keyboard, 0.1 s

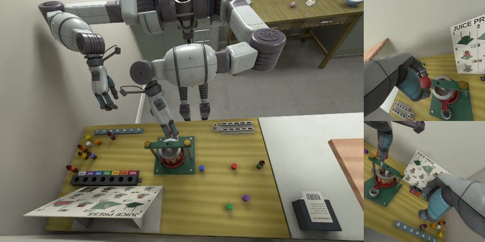R -396 553 514, 0 100 1, -4 1 -100, 40, tips 21 28 153, 34 89 155, 9 88 154. L -140 594 366, 0 100 1, -54 -1 84, 38, tips 21 -28 153, 33 -86 155, 8 -87 155. Base. Camera 899, -10 82 56, 99 13 0

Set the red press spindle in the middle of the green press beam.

L> a4 s7 q1 x15
